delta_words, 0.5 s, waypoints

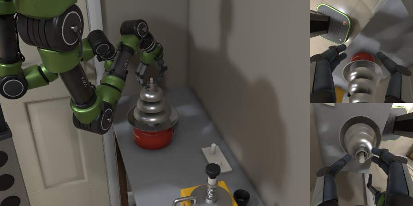R -30 826 1366, -3 100 -2, -85 -4 -52, 47, tips 0 -32 145, 12 32 147, -12 31 147. L -181 909 1462, -1 100 -3, 63 3 77, 71, tips 0 45 145, 12 -43 147, -12 -43 147. Camera 1101, -1 56 83, 100 2 0

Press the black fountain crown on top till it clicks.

R right 40 up 30 near 48 cw 7 open 36t500482500i500517500m500518500 L right 0 open 1t500500500i500500500m500500500
